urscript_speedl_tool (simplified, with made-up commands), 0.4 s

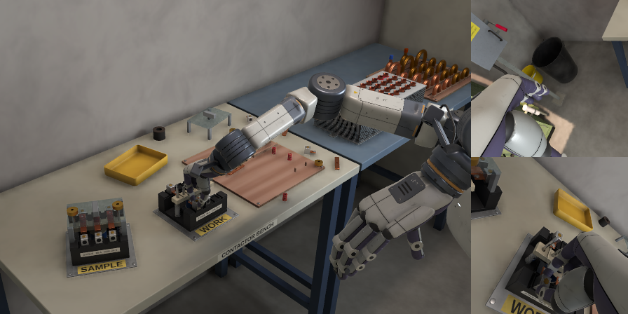R -74 831 1172, -4 100 2, -71 -5 71, 6, tips 15 32 124, 16 59 126, 7 45 63, -10 43 56, -22 42 51. L 212 514 602, 0 100 0, 99 0 17, 96, tips 15 12 123, 21 -106 124, 4 -106 125, -13 -107 122, -28 -104 102. Base. Camera 904, 2 51 86, 100 -3 0

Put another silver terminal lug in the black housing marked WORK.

right: speedl(in_tool([0.000, 0.001, 0.003, 0.00, 0.00, 0.00]), a=5)
right: rq_move(255)
right: set_thumb([0.000, 0.000, 0.000])
right: set_index([0.000, 0.000, 0.000])
right: set_middle([0.000, 0.000, 0.000])
right: set_ring([0.000, 0.000, 0.000])
right: set_little([0.000, 0.000, 0.000])
left: speedl(in_tool([0.000, 0.000, 0.000, 0.00, 0.00, 0.00]), a=5)
left: rq_move(0)
left: set_thumb([0.000, 0.000, 0.000])
left: set_index([0.000, 0.000, 0.000])
left: set_middle([0.000, 0.000, 0.000])
left: set_ring([0.000, 0.000, 0.000])
left: set_little([0.000, 0.000, 0.000])
set_base([0.000, 0.000, 0.000])
